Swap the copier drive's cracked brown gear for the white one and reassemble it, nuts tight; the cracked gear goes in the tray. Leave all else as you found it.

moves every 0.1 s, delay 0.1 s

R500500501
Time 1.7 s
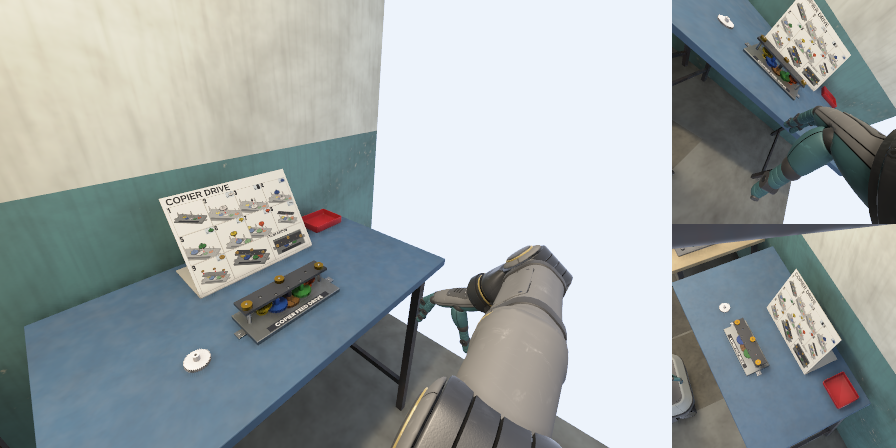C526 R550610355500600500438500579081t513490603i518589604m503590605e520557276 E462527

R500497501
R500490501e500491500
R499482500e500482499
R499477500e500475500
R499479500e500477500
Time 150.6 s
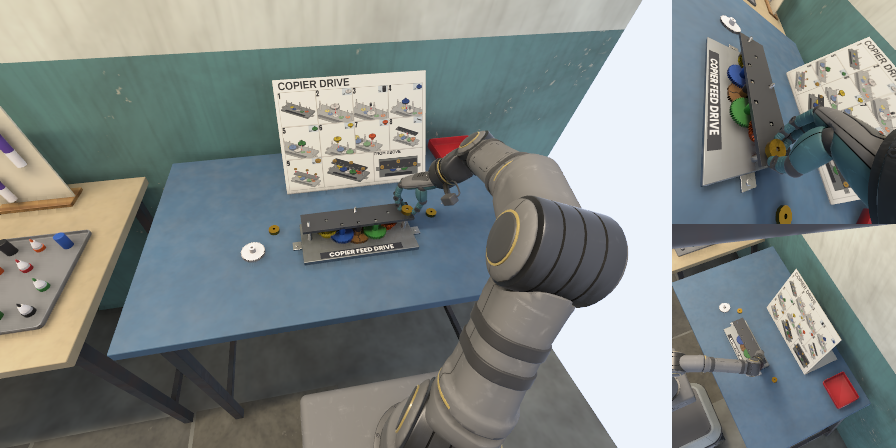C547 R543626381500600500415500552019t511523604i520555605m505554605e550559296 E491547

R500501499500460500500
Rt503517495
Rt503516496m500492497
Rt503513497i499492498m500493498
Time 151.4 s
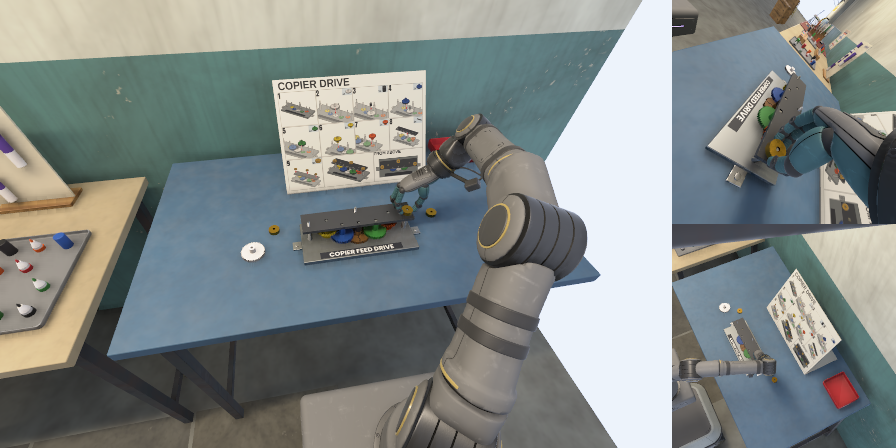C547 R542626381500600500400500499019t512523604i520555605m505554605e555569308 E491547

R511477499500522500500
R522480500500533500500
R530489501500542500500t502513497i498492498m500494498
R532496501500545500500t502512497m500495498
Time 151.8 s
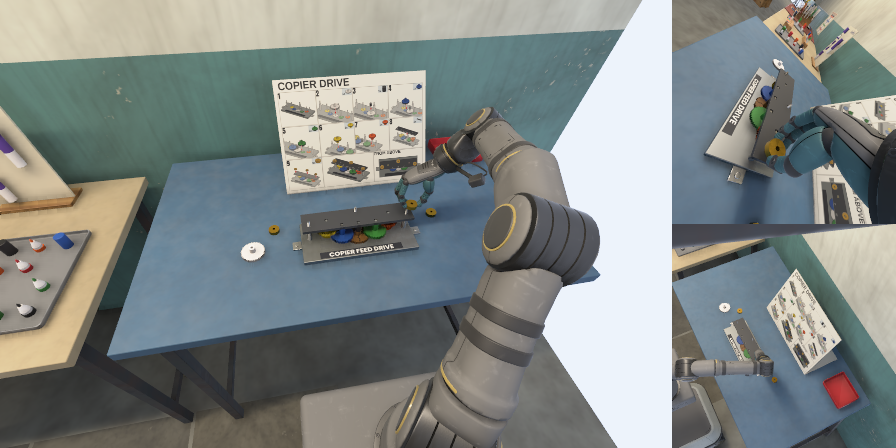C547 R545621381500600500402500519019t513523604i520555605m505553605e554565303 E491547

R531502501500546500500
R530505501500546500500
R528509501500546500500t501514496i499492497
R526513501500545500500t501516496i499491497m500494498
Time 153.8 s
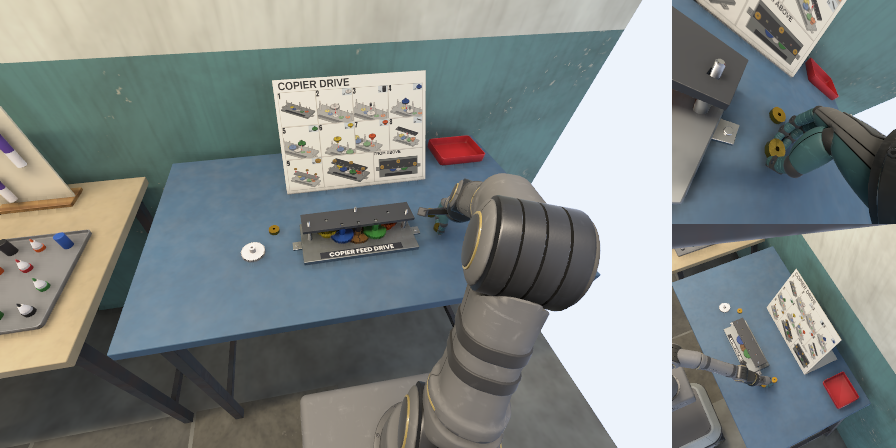C547 R567643381500600500528500596020t513522604i520555605m506553605e541555292 E491547

Rt500499500
R500499500t500499500i500502500m500502500
R500496500t500498500i500502500m500502500
R500487500t500496500i500505500m500505500
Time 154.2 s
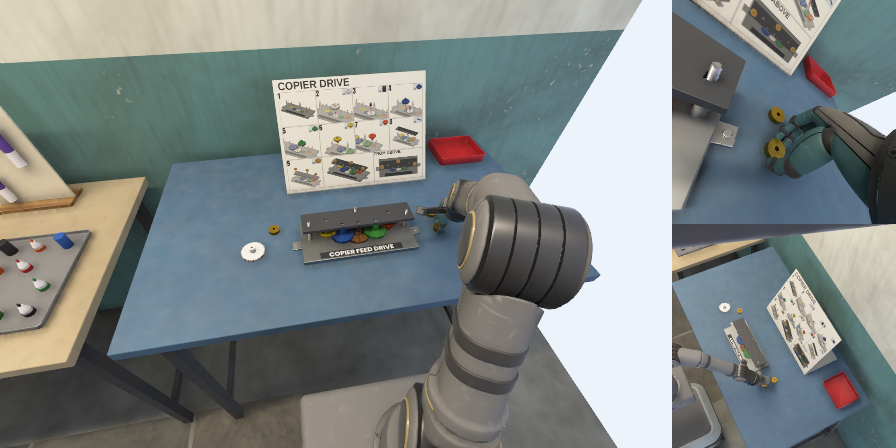C547 R567643381500600500531500595023t512520604i520557605m506555605e540555292 E491547

R499475500t500491500i500510500m500511500
R494459500t500486500i500515500m500516500
R487448500t500483500i500517500m500518500
R471452498t500486500i500513500m500514500
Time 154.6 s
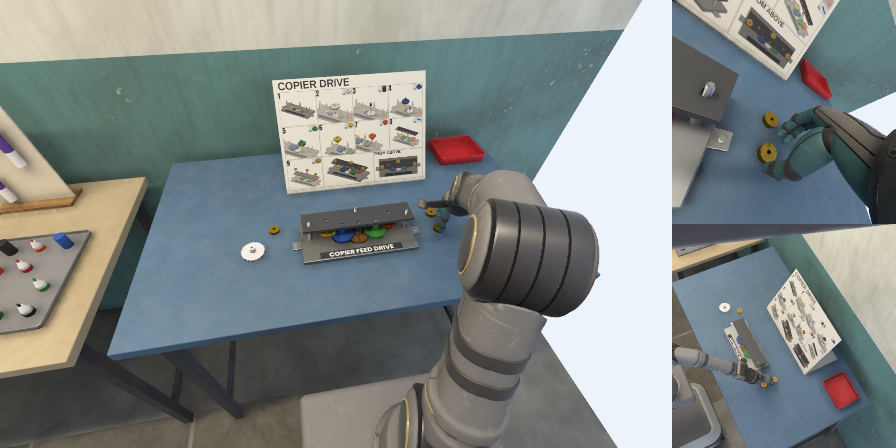C547 R566636381500600500531500595041t512513604i520567605m506566605e539553289 E491547

R455463497
R441476496500497500500
R435482496500493500500
R434483496500487500500
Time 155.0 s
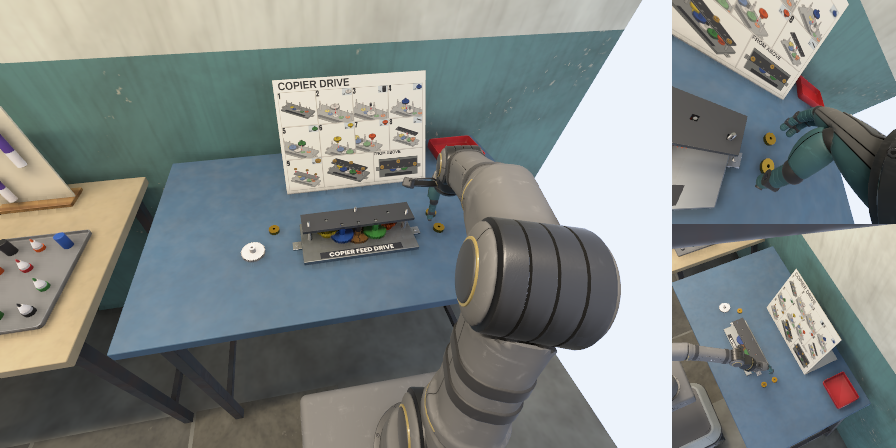C547 R554622381500600500530500595068t512499604i520579605m506579605e535551281 E491547

R434482496499482500500
R433482496499479500500
R434484496500477500500
R440497496500478500500
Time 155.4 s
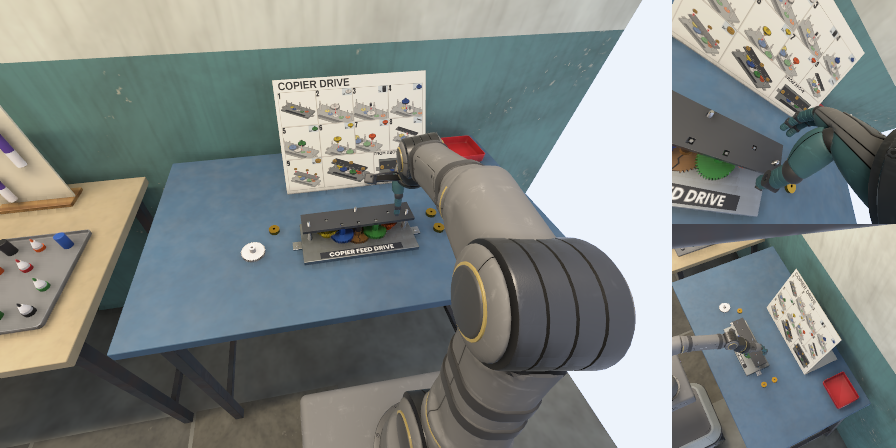C547 R532617379500600500514500599069t512498604i520579605m506579605e533550277 E491547

R449513497500479500500
R467531498499483501500
R484540500500488501500
R496538500500493501500
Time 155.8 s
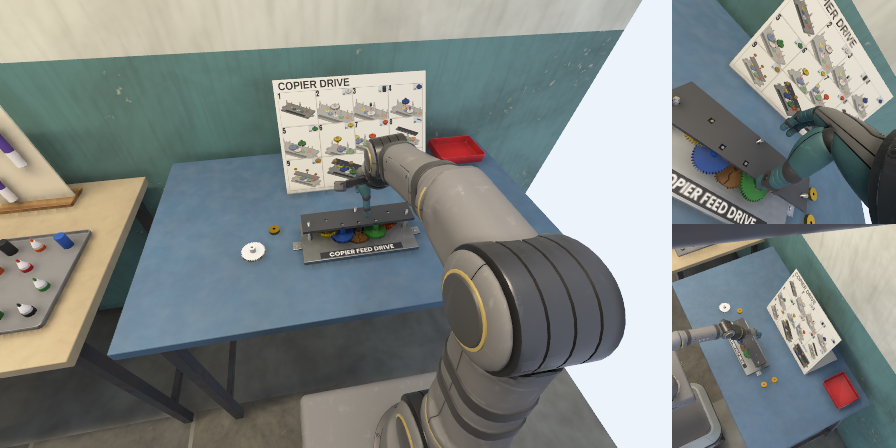C547 R514618378501600500490500599069t512498604i520579605m506579605e532550278 E491547

R500529500
R501517500
hold
hold
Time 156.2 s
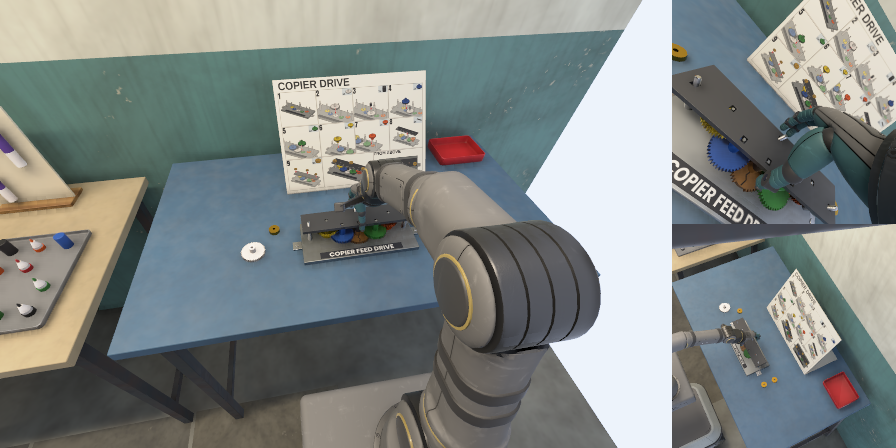C547 R513629378500600500483500599069t512498604i520579605m506579605e531551282 E491547

hold
hold
Rt501506500i500494500m499494500
Rt501511500i500489500m499489500
Rt500503500i500499500m500499500
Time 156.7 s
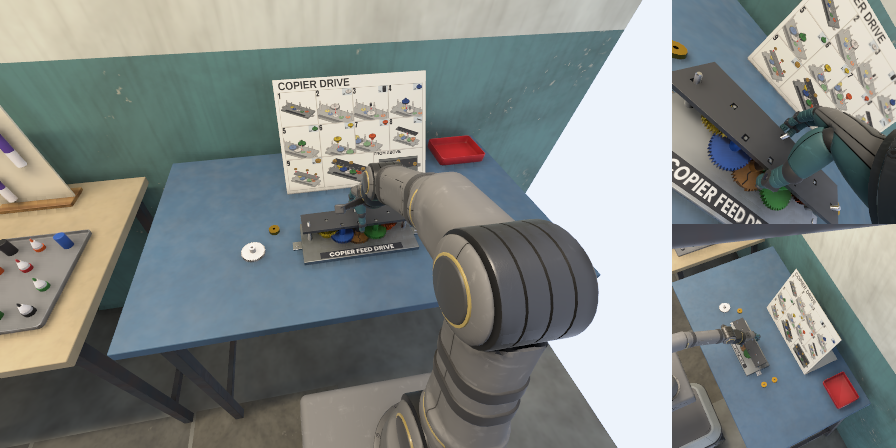C547 R513630378500600500483500599063t513501605i520576605m505576605e531551282 E491547

Rt500507500i499498500m500498499
Rt500511500i499496500m500496499
Rt501517499i499490500m500491499
Rm500491499
Rt501516499i500490500m500490499
Rt501516498
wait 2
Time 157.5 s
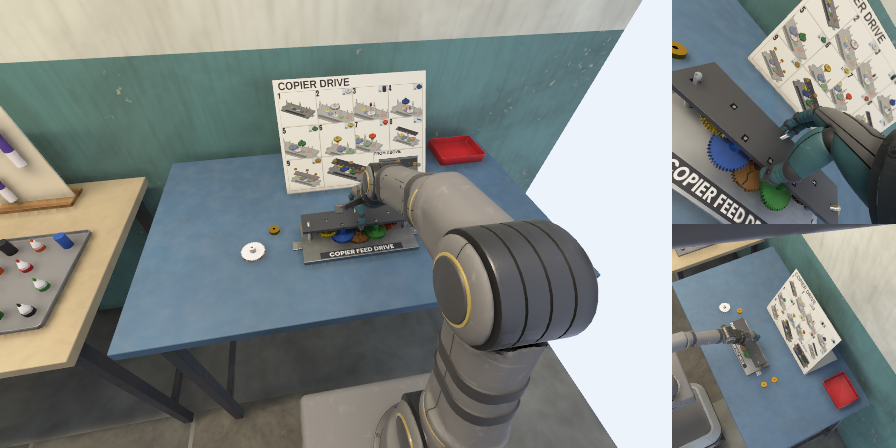C547 R513630378500600500483500599053t513507605i520573605m506573605e531551282 E491547

R500499501
R501498501
R501497501
R501496501
R500495501
R500495500
R500495500
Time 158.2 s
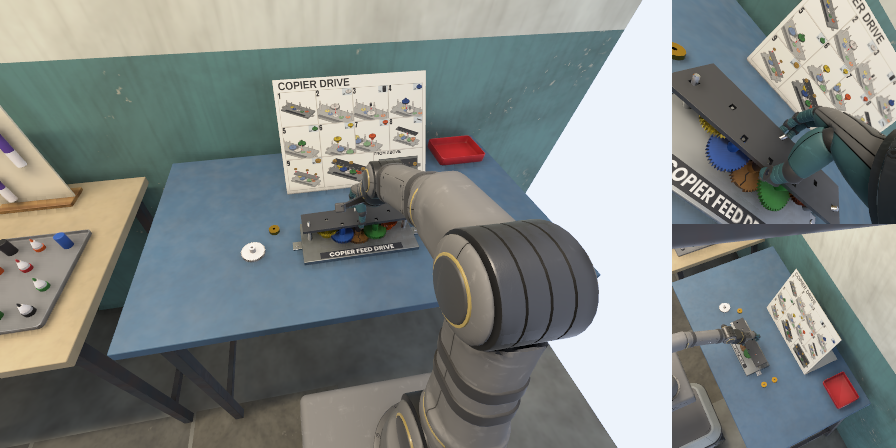C547 R513629378500600500483500599053t513507605i520573606m506573605e531551282 E491547

R501495499
R501494500
R501495501
R501495501
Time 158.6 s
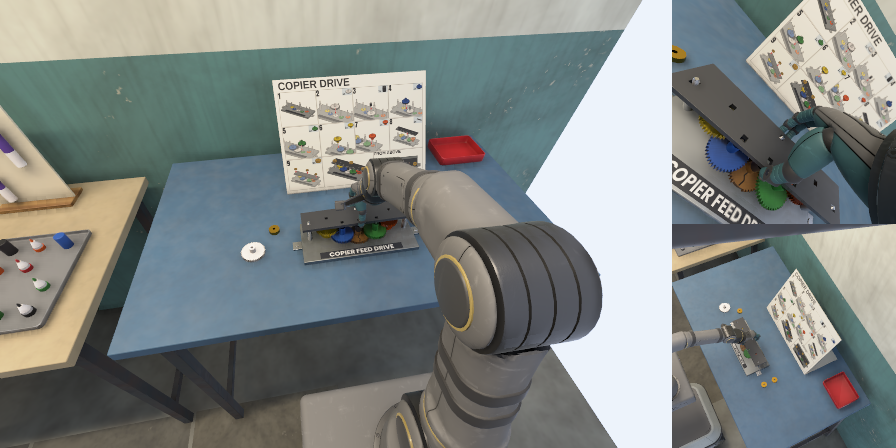C547 R513627378500600500483500599053t513507605i520573606m506573605e531551281 E491547

R500495501
R500495501
R499495500
R500495500
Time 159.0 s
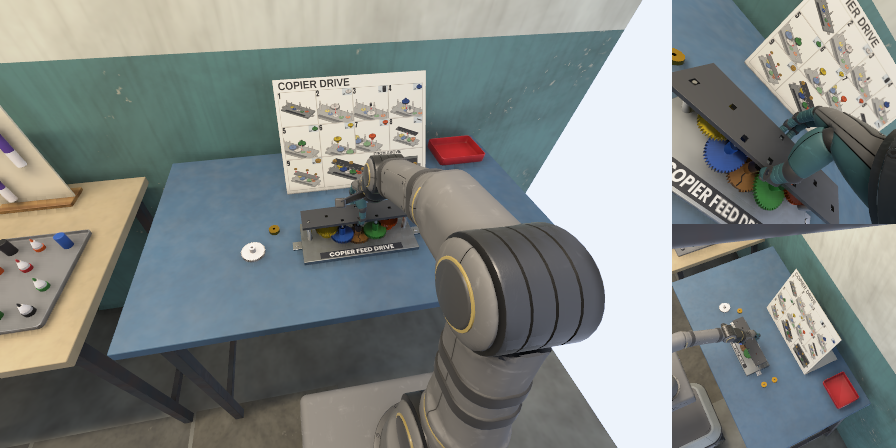C547 R513626378500600500483500599053t513507605i520573606m506573605e531551281 E491547

R501495499
R501495500
R501495500
R501494501
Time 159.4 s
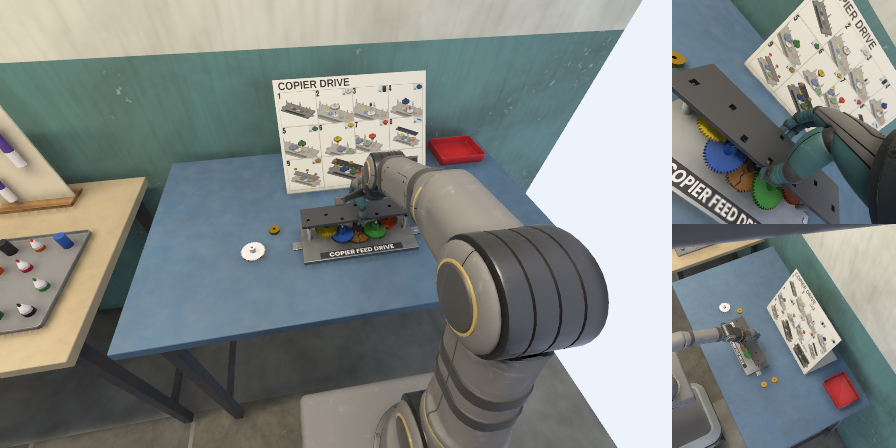C547 R513625378500600500483500599053t513507605i520573606m506573605e531551280 E491547

R501493501
R501494501
R500496500
R500498500
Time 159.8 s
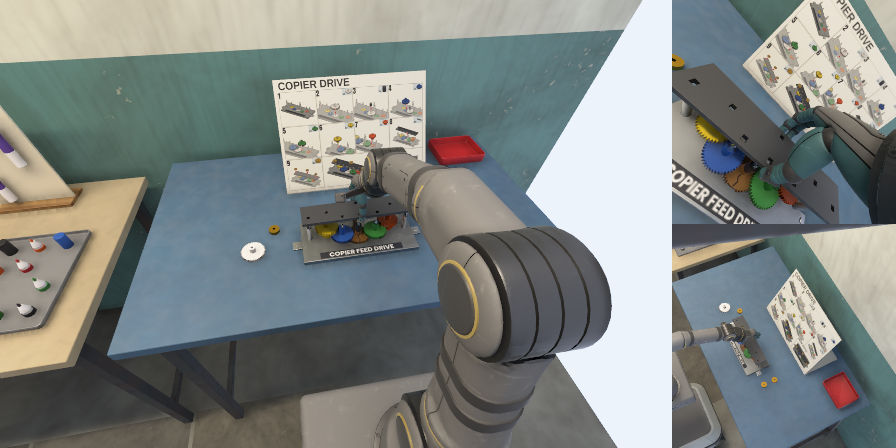C547 R513623378500600500483500599053t513507605i520573606m506573605e532550280 E491547

hold
hold
R496489498
R489481494
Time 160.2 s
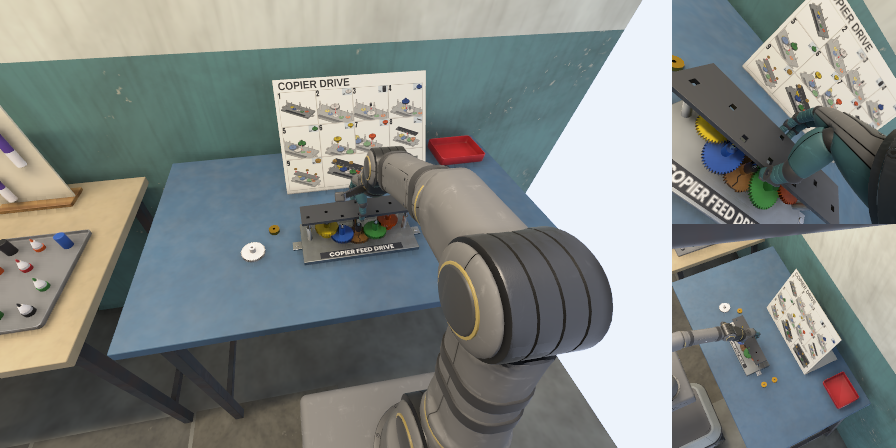C547 R513623378500600500483500599053t513507605i520573606m506573605e532550279 E491547

R472478485
R456485476
R443494468
R439500465
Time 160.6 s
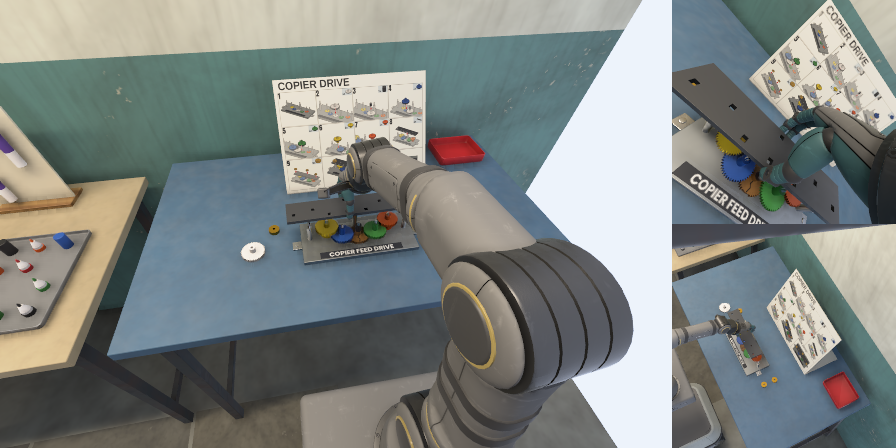C547 R503617373500600500483500599053t513507605i520573606m506573605e531550275 E491547

R437504464
R437505465
R437505465
R437505465
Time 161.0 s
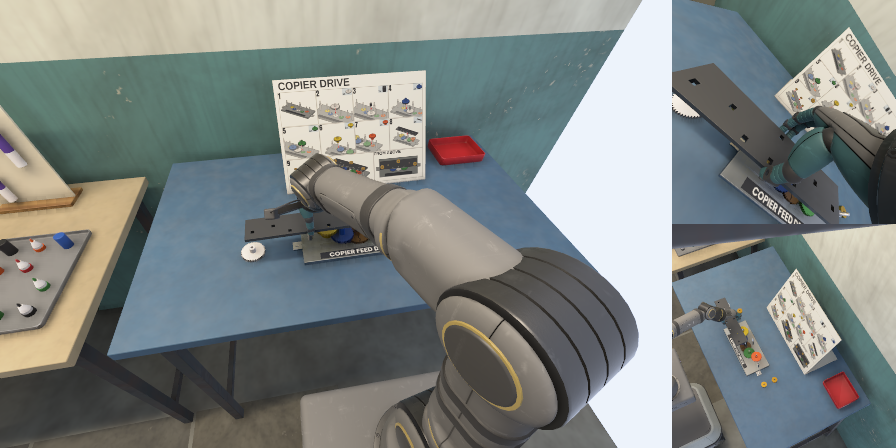C547 R485618363500600500483500599053t513507605i520573606m506573605e530549272 E491547

R437505465
R437505465
R437504465
R437504465
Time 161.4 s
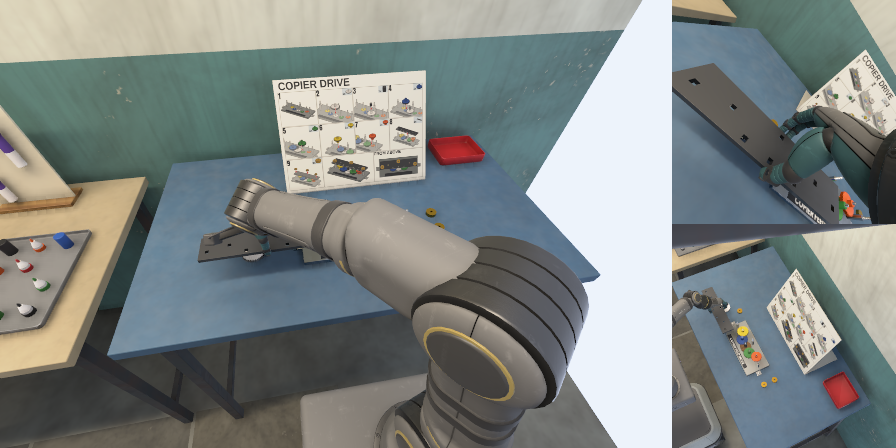C547 R462620350501600500483500599053t513507605i520573606m506573605e526550275 E491547

R438506465
R442512467
R456529475
R473547485
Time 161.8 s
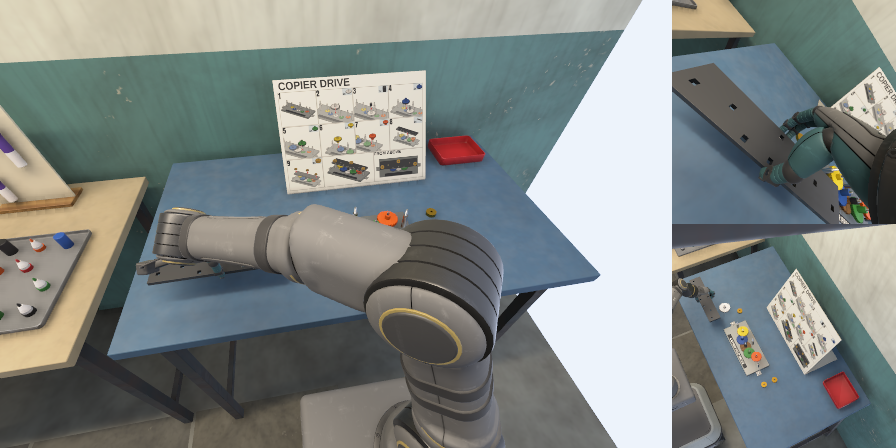C547 R441623338500600500484500599053t513507605i520573606m506573605e518553281 E491547

R488553493
R497548498
R501533500
R502521500
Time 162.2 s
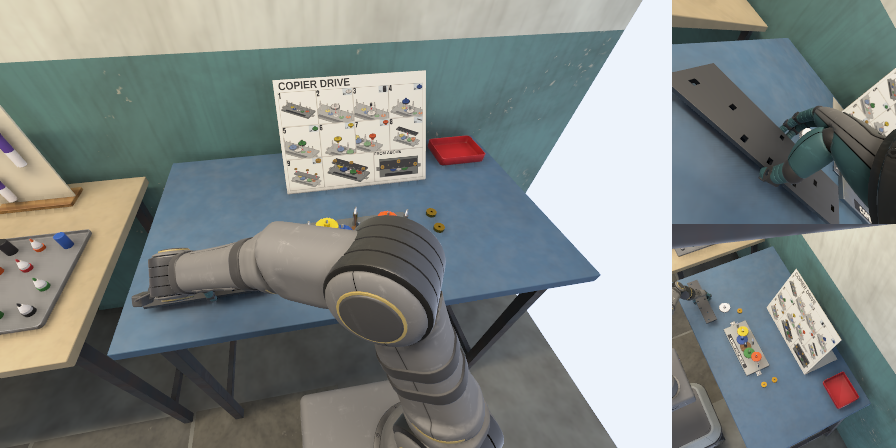C547 R436639335500600500484500599053t513507605i520573606m506573605e510557286 E491547

R501510501
R501504500
hold
hold
